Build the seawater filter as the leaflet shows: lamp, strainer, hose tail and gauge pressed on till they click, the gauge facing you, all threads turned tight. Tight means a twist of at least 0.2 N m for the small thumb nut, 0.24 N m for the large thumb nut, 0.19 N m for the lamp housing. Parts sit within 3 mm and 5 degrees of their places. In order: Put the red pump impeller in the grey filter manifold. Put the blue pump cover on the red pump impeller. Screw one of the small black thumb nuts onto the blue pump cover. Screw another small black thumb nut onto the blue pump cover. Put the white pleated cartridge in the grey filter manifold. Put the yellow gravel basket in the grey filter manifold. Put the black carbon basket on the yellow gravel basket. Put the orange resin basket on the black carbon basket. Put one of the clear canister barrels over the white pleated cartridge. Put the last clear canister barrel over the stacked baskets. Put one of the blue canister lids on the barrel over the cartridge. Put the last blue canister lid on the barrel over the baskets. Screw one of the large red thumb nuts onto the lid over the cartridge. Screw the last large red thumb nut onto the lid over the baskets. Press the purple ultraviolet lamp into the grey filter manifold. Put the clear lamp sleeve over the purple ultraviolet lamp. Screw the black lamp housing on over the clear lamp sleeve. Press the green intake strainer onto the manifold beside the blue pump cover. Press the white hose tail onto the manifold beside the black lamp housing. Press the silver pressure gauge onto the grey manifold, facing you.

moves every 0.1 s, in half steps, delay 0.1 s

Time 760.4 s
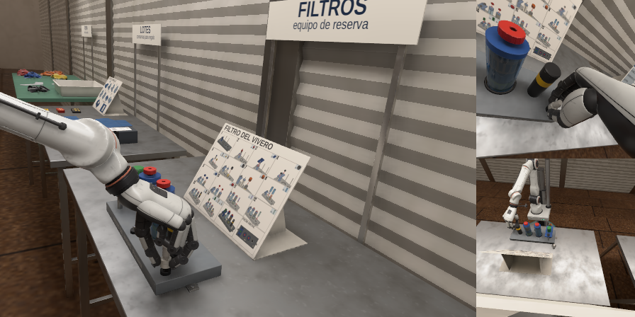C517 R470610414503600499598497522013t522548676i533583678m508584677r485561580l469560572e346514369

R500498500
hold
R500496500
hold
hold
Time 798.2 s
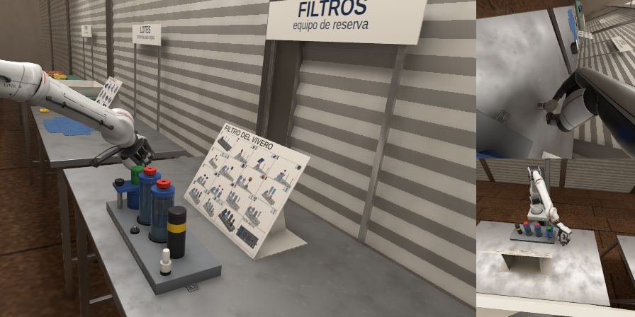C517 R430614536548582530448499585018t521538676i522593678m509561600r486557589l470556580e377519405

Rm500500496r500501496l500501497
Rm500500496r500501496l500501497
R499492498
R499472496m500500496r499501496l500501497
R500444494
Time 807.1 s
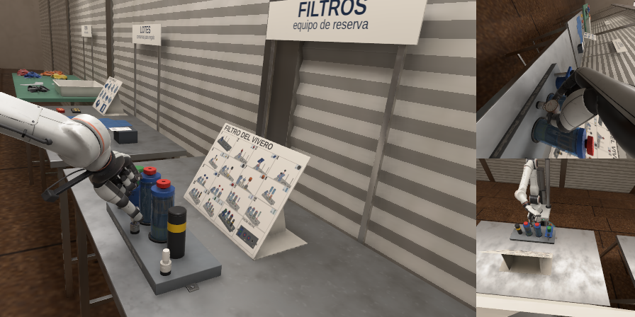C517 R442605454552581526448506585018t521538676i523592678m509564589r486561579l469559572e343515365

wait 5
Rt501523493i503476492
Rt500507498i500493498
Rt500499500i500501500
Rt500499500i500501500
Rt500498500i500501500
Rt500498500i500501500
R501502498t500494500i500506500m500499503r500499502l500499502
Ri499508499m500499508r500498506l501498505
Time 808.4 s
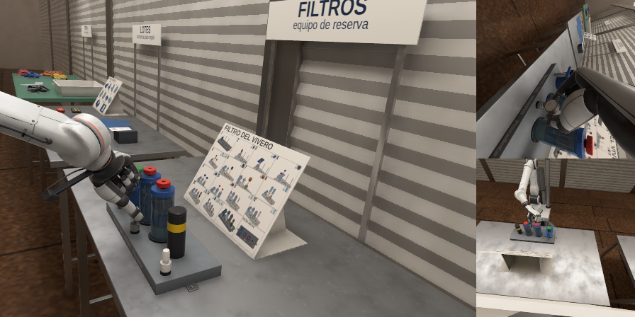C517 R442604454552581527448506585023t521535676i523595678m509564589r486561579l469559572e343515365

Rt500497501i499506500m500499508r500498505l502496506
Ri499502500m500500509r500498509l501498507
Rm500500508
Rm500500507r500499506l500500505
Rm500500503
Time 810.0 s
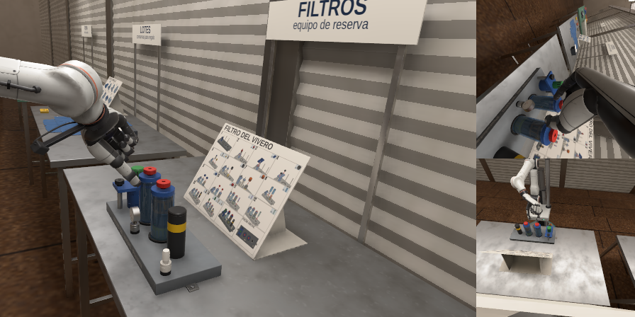C517 R439577452552581527448505585030t521531677i522602678m509562605r486557594l470556585e336517361

R491426493
R493440496
R497456497
R499470498
R499486498
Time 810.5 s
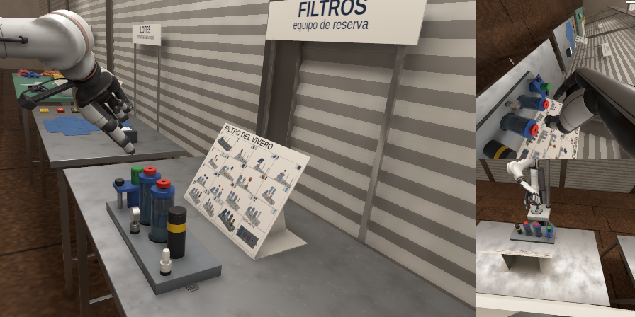C517 R436558451552581527448505585030t521531677i522602678m509562605r486557594l470556585e334518360

hold
hold
hold
hold
hold
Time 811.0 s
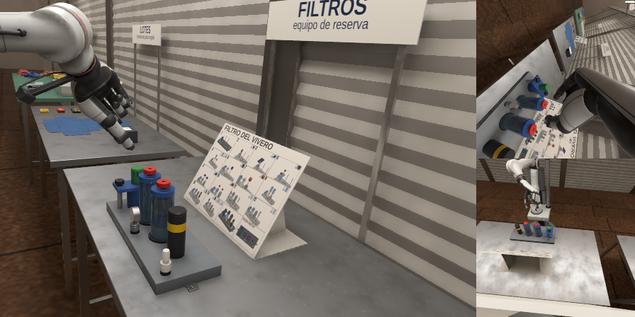C517 R436556450552581527448505585030t521531677i522602678m509562605r486557594l470556585e334518360

hold
hold
hold
hold
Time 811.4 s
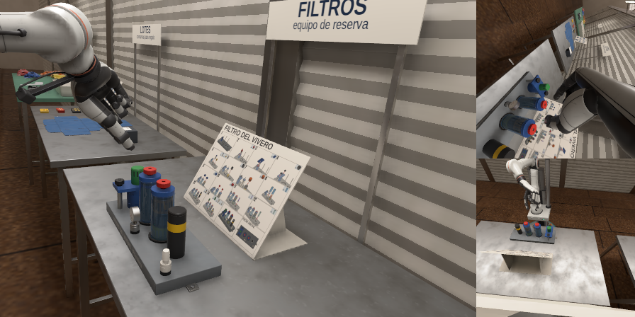C517 R436556450552581527448505585030t521531677i522602678m509562605r486557594l470556585e334518360

hold
hold
hold
hold
hold
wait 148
done
